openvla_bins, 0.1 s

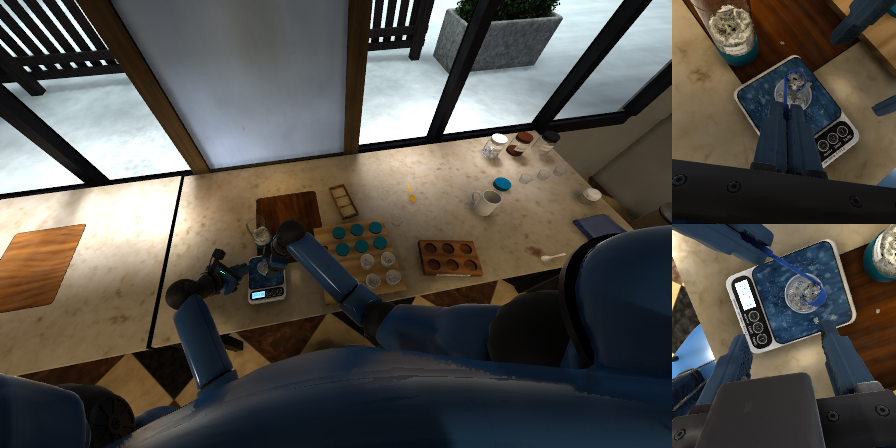R -214 135 820, -42 49 76, -1 -84 54, 66. L -306 150 816, 32 -11 94, 84 50 -23, 6. Base. Head -10 57. Camera 923, 0 -54 -84

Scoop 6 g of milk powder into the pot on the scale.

128 128 128 128 128 128 180 128 128 128 128 128 128 0 128 128 128 128 128
